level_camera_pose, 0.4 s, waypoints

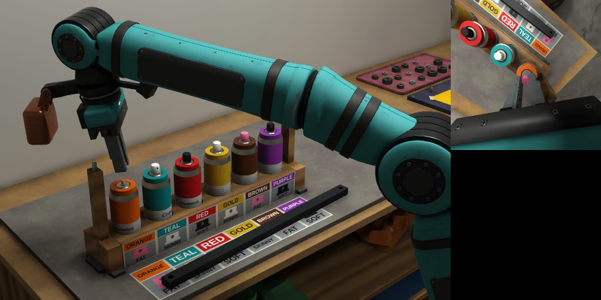R -185 538 1043, 17 99 0, -2 0 -100, 14. Base. Camera 738, 0 44 90, 100 1 0
R454635511517599500498500400014 B500500500

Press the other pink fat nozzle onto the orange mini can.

R453638511517599500498500400000
